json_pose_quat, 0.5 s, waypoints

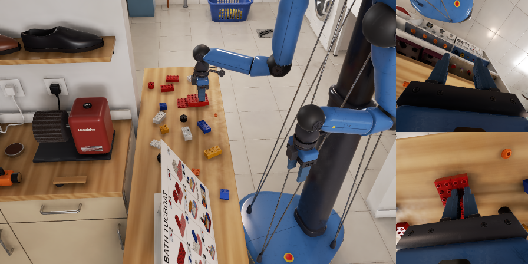R 334 -410 42, 0 0 -100, 20 98 0, 13. L 234 217 157, 0 0 -100, 0 100 0, 49. Base. Camera 791 863 1034, -24 -71 -67, -94 33 0
{"right": {"position": [0.334, -0.410, 0.042], "rotation": [0.001, 0.102, 0.995, 0.000], "gripper": 0.013}, "left": {"position": [0.234, 0.217, 0.157], "rotation": [0.000, 0.000, 1.000, 0.000], "gripper": 0.049}, "base": [0.000, 0.000, 0.000]}

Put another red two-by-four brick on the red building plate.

{"right": {"position": [0.351, -0.433, 0.060], "rotation": [0.002, 0.102, 0.995, -0.001], "gripper": 0.050}, "left": {"position": [0.235, 0.216, 0.157], "rotation": [0.000, 0.000, 1.000, 0.001]}}
